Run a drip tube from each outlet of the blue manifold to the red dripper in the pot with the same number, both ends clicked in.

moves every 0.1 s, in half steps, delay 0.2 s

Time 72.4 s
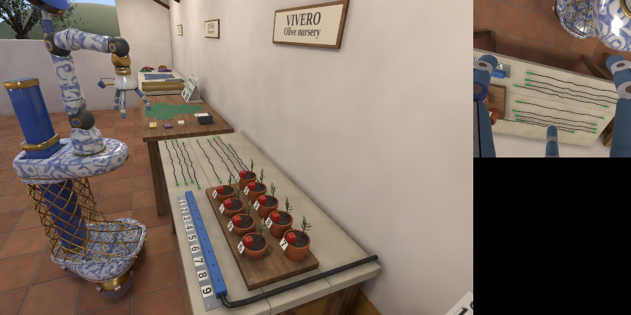C527 R383577512501600500491500600142t500418647i571541647m429541647e307515539

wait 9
R500502502
R500510510t500506500i495497500m505497500
R498522520500502500500t500512500i490494500m510494500
R499538534500510500500t500511500i490494500m510494500
R497552546500518500500t500509499i491495499m509495499
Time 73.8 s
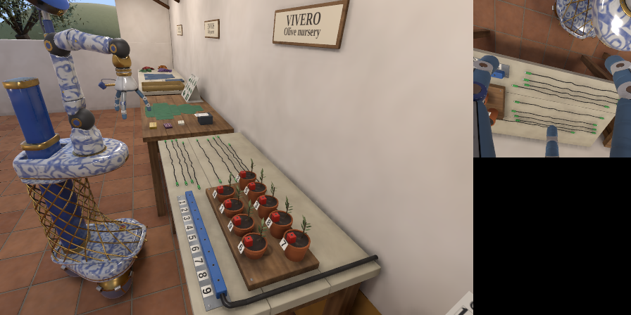C527 R383579514501600500492500600135t500424647i565538647m435538647e306515539

R497558552500530500500t500506500i491495500m509495500
R497560554500540500500t500505500i490495500m510495500
R497560556500546500500t500506500i490494500m510494500
R497560556500550500500t500507500i490494500m510494500
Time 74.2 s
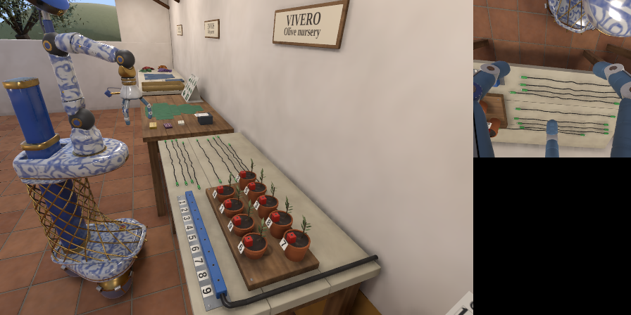C527 R383592525501600499514501599110t500435647i554531647m446531647e304515539

R497560554500550500500t500508500i490494500m510494500
R499560554500550500500t500508500i490494499m510494499
R497560554502550500500t500508500i490494495m510494495
R497560554502552498500t500508500i490494491m510494491
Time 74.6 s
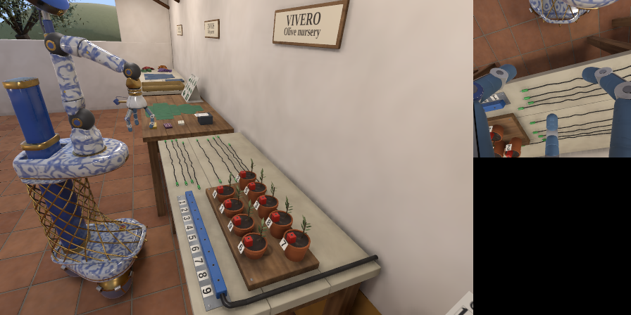C527 R383607539500600499554501584082t500445647i540523646m460523646e307515541

R497560554500552498500t500508500i489494487m511494487
R497560556500550500500t500511496i490494491m510494491
R499560554502550500500t500512492i491495495m509495495
R497560554502550500500t500512488i492496498m508496498
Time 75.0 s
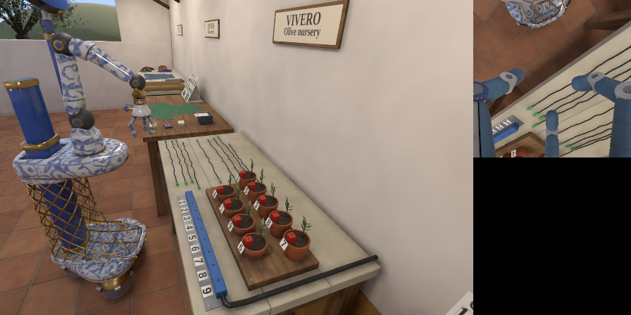C527 R382620550500600499580501561057t500455646i528516634m472516634e313515543

R497560554500552498500t500511490
R497560554500552498500t500510494
R497560554502546500500t500508497i499499500m501499500
R497560552502540500500t500506499
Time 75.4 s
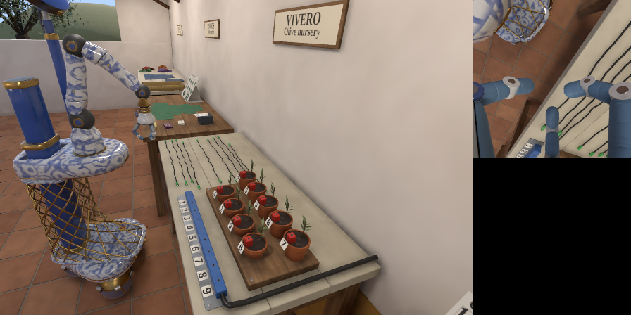C527 R382635564500600499598500521035t500472633i520512633m480512633e324517546

R499556550500530498500t500500501
R499550546500520498500t500500499i491495495m509495495
R499538536502510500500t500502500i500499500m501500500
R499524522502504500500i501501501m499501501
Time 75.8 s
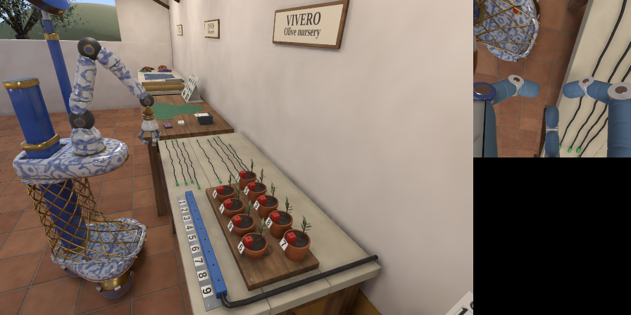C527 R381646573500600499600500501030t500474633i518511632m481511632e336520553

R498512510
R500502502
hold
Ri501500500m499500500
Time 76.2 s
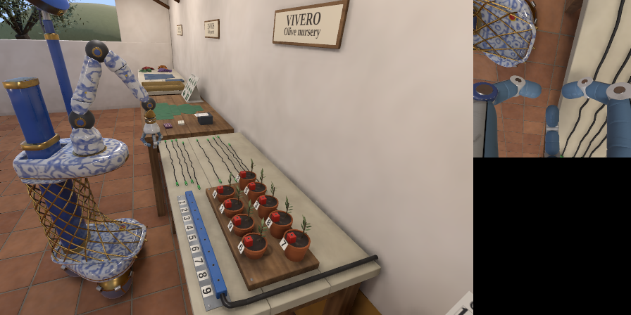C527 R381650577500600500600500500030t500477633i519511633m481511633e339522555

hold
B501496502
B504489505
B507480509
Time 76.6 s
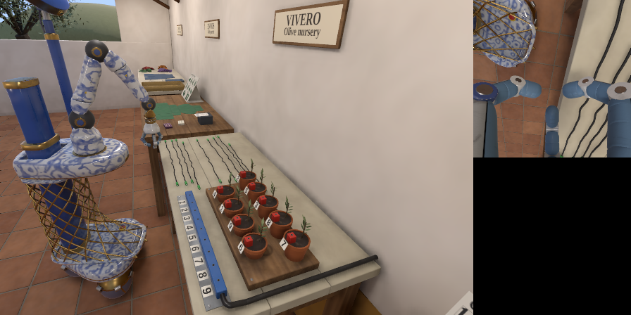C527 R381649576500600500600500500030t500477633i520511633m480511633e339522554

B509473513
B512466517
B514459520
B516453522
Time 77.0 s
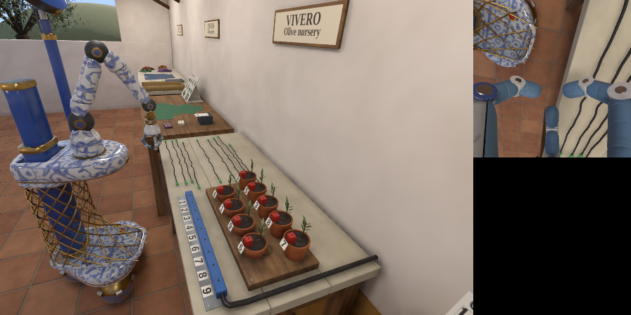C527 R385649568500600500600500504031t500477633i520511633m480511633e343522545

R500500498 B518448524
B520444527
B522440529
B523438530
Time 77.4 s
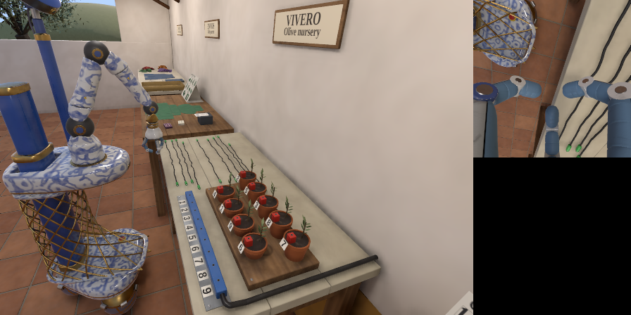C527 R393649553500600500599500511031t500477633i520511633m480511633e353522527

B523436530
B523435531
B523436531
B523438530
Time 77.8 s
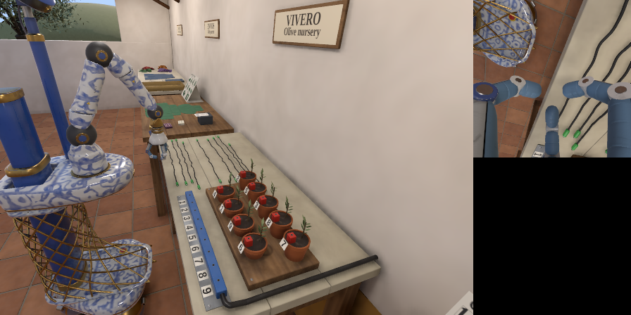C527 R405649535500600500598500521031t500477633i520511633m480511633e368522505

B522440529
B520443527
B518447525
B517452523
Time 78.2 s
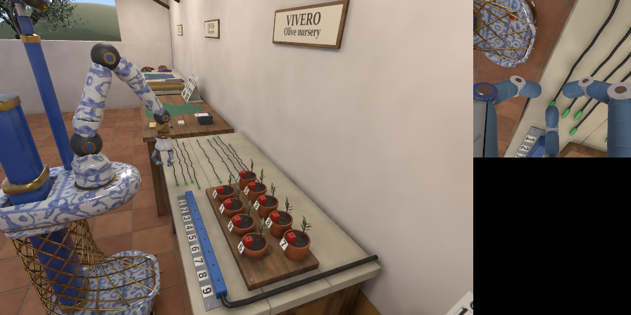C527 R418649520500600500596500529031t500477633i520511633m480511633e383522486

B515458520
B512464517
B510471514
B507479510
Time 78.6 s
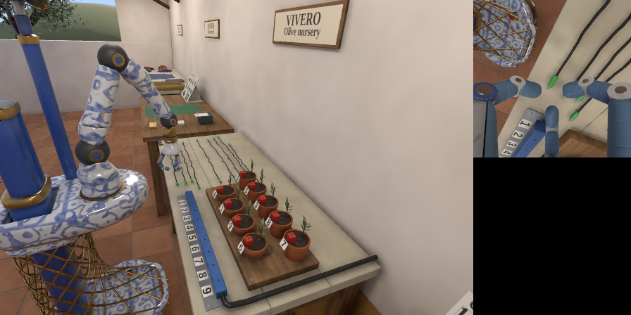C527 R427649509500600500594500535031t500477633i520511633m480511633e395522474

B504487506
hold
hold
hold
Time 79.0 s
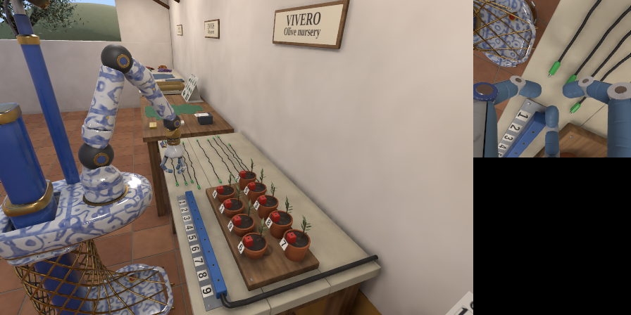C527 R431649506500600500593500537031t500477633i520511633m480511633e399522469

hold
hold
R500512504
R500526511
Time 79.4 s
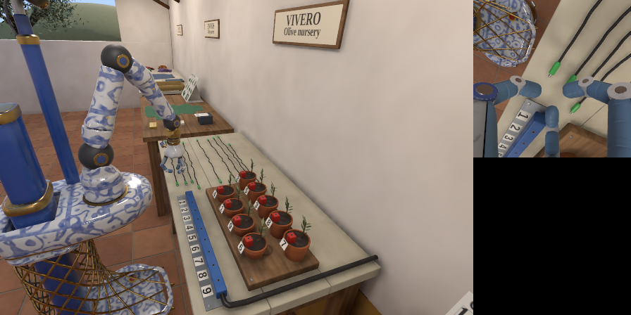C527 R430649506500600500593500537031t500477633i520511633m480511633e399522470

R500542517500502500500
R500554522
R499552519
R499544513501502498500
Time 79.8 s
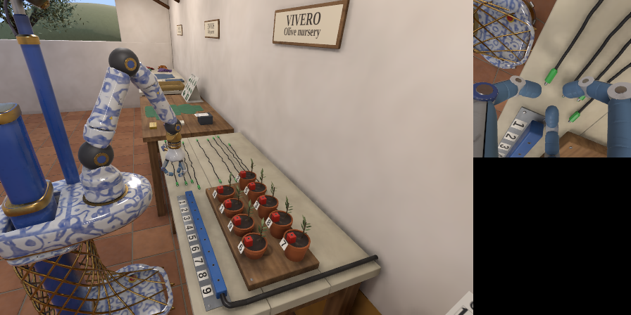C527 R430658509499600500593501537031t500477633i520511633m480511633e405526477

R500536506
R501532503
R500528500
R498522499
